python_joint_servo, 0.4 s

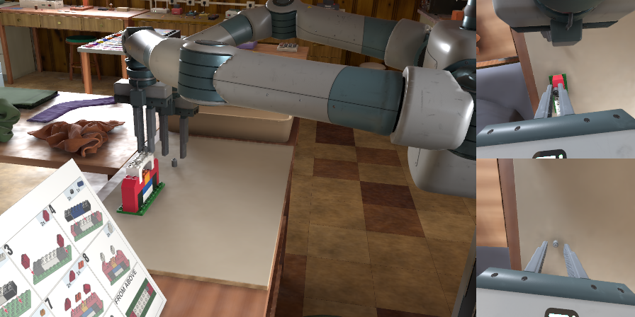R joints 99 21 -115 72 -75 71 137, 729 -154 56, 0 0 -100, -100 1 0, 42. L joints 93 2 -95 52 96 -88 -36, 746 -17 120, 0 0 -100, -100 -8 0, 14. Torso joints 631. Base. Camera 254 974 580, 23 -89 -41, -96 -26 3
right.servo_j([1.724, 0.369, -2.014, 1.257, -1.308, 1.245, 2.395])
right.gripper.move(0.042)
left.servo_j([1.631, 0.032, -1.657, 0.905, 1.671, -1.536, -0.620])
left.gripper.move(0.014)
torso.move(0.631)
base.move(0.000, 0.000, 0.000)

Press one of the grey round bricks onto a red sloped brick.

right.servo_j([1.724, 0.369, -2.014, 1.256, -1.308, 1.246, 2.394])
left.servo_j([1.621, 0.027, -1.656, 0.901, 1.663, -1.531, -0.618])
left.gripper.move(0.000)
